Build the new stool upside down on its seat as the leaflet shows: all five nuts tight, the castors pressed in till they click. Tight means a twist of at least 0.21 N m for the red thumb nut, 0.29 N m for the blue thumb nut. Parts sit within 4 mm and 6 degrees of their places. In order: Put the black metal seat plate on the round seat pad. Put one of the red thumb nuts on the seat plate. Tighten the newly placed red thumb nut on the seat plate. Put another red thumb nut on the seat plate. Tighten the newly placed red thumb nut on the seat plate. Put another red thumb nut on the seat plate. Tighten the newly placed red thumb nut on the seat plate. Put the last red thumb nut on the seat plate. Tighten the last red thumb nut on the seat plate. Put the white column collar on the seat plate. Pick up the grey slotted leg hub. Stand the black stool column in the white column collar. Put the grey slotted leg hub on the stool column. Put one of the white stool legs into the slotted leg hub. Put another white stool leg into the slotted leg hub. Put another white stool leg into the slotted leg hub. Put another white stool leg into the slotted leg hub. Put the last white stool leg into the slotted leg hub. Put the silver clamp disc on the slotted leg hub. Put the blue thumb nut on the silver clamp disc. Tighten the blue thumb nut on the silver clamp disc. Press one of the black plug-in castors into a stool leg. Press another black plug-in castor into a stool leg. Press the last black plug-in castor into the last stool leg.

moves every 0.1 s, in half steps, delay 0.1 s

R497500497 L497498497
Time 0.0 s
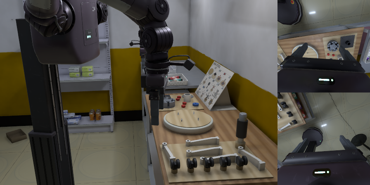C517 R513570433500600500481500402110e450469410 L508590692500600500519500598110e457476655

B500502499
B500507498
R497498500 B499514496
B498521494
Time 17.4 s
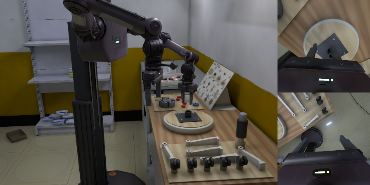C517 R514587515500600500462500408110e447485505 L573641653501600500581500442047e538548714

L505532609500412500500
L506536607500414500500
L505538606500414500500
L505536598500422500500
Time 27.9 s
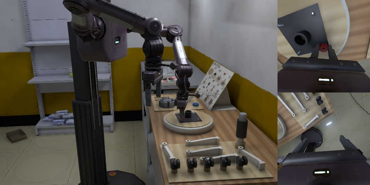C517 R514587515500600500462500408110e447485505 L560655619499600501462500408029e553534673

L499500501499608499500e500500494
L499500501499608501500e500502494
L499500501499608501500e499506499
L499500501499608501500e499506499
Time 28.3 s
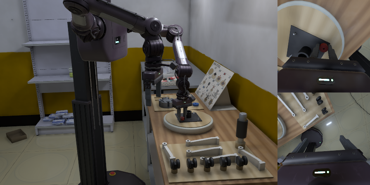C517 R514587515500600500462500408110e447485505 L560655618500600501406500466029e553534672

L499500501499608501500e500500494
L499500501499608501500e500500497
L499500501500608500500
L499500501500600500511
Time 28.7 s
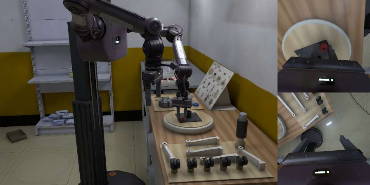C517 R514587515500600500462500408110e447485505 L560655618501600501411500546029e553534673

L499500501500562500500
hold
hold
L497500503501500501500
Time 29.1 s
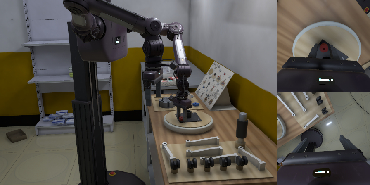C517 R514587515500600500462500408110e447485505 L560655618501600500443500582040e554531670

hold
hold
L500498503
hold
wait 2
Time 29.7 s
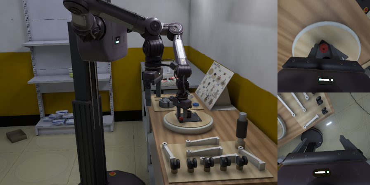C517 R514587515500600500462500408110e447485505 L560655618500600501443499582040e554531669

L499498501497454500500
L499498501497406500500
L499500504499390499500
L500500503500390500500
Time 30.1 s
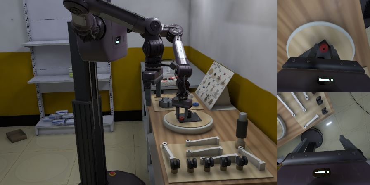C517 R514587515500600500462500408110e447485505 L560655618500600500413500548040e553534673

L500500503500390500500
L500498503500390500500
L499498501500390500500
L499500501499390499500
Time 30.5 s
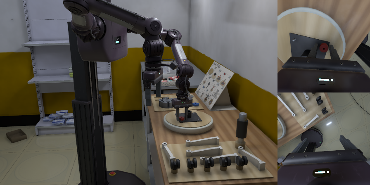C517 R514587515500600500462500408110e447485505 L560655618500600500406500467040e551541678

L499500504500390500500
L499498504500390500500
L499498501500390500500
L499500501500390500500
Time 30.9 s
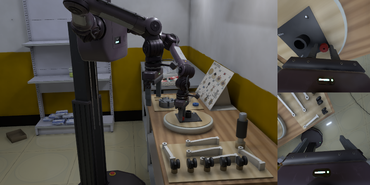C517 R514587515500600500462500408110e447485505 L560655619500600500463500407040e549548682

L499500501500390500500
L499498501501390499500
L499498501501390499500
L497500500500390500500
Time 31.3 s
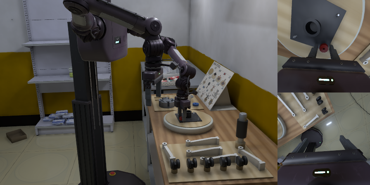C517 R514587515500600500462500408110e447485505 L560655619500600501545501411040e545554684

L499500501500390500500e487520501
L499498501500390500500
L499498501500390500500
L499500501500390500500
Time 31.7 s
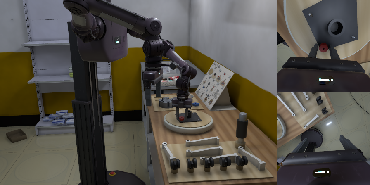C517 R514587515500600500462500408110e447485505 L560655619499600500597501474040e542559685

L499500501500390500500
L499498501500390500500
L499498501500390500500
L497500503500390500500
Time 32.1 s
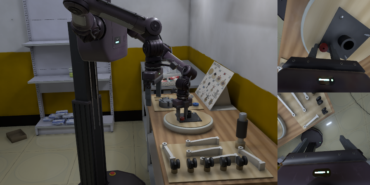C517 R514587515500600500462500408110e447485505 L560655618499600500583501555040e537565686

L499500501500390500500e483518497
L499498501500398500460
L499498501500438500500
L500500503500480500500
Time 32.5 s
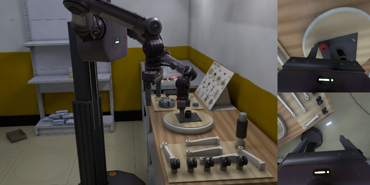C517 R514587515500600500462500408110e447485505 L560655619499600500521500598040e533569686

hold
L499498501499500499500
hold
hold
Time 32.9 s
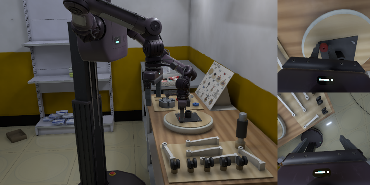C517 R514587515500600500462500408110e447485505 L560655619500600500517500598029e532570687

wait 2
L497498503500548500500
L497498503500594500500
L497498503500610500500
L497498503500610500500
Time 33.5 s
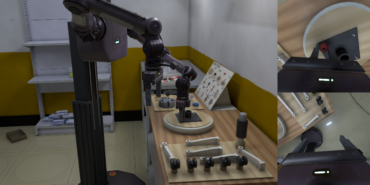C517 R514587515500600500462500408110e447485505 L560655618500600500550501586029e534568687

L497498503500610500500
L497498503499610499500
L499498504499612499500e524470496
L499498504500612500500
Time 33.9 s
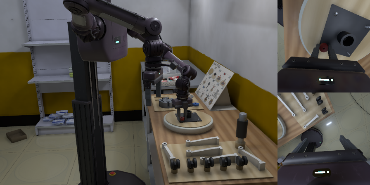C517 R514587515500600500462500408110e447485505 L560655618500600500598500520029e538563686

L499498504500610500500
L500498503500610500500
L500498503500610500500
L500498503499610499500
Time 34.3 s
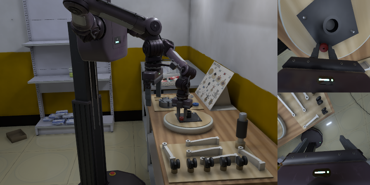C517 R514587515500600500462500408110e447485505 L560655618500600500579501439029e543557685

L500498503499610499500
L500498503500610500500
L500498503500610500500
L500498503500610500500e517468483
